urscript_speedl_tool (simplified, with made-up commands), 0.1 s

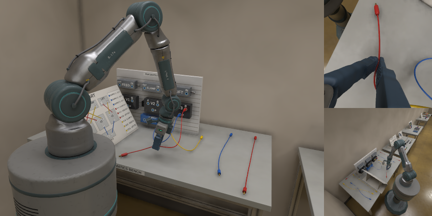R -14 545 1045, -26 96 5, 23 1 97, 2. Base. Camera 593, 1 31 95, 100 -3 0

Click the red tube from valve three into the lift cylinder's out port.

speedl(in_tool([-0.020, 0.000, 0.007, 0.00, 0.00, 0.00]), a=5)
rq_move(255)
set_base([0.000, 0.000, 0.00])
